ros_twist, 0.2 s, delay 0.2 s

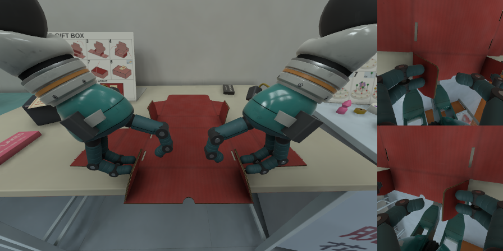R 345 -78 53, -3 40 -92, 9 -91 -40, 48, tips 0 -33 129, 12 31 131, -12 32 130. L 350 78 54, 4 -41 -91, 9 -91 41, 48, tips 0 33 130, 12 -32 131, -12 -32 131. Base. Head 0 35. Camera 196 0 244, 82 0 -57, 0 -100 0

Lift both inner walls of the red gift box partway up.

right_twist: {linear: {x: 0.165, y: -0.030, z: -0.008}, angular: {x: -0.50, y: -0.04, z: -0.05}}
right_gripper: {position: 0.048}
right_thumb: {thumb_x: 0.000, thumb_y: 0.000, thumb_z: 0.000}
right_index: {index_x: 0.000, index_y: 0.000, index_z: 0.000}
right_middle: {middle_x: 0.000, middle_y: 0.000, middle_z: 0.000}
left_twist: {linear: {x: 0.165, y: 0.031, z: -0.013}, angular: {x: 0.50, y: -0.03, z: -0.04}}
left_gripper: {position: 0.048}
left_thumb: {thumb_x: 0.000, thumb_y: 0.000, thumb_z: 0.000}
left_index: {index_x: 0.000, index_y: 0.000, index_z: 0.000}
left_middle: {middle_x: 0.000, middle_y: 0.000, middle_z: 0.000}
cmd_vel: {linear: {x: 0.000, y: 0.000}, angular: {z: 0.00}}
head: {pan: 0.00, tilt: 0.00}
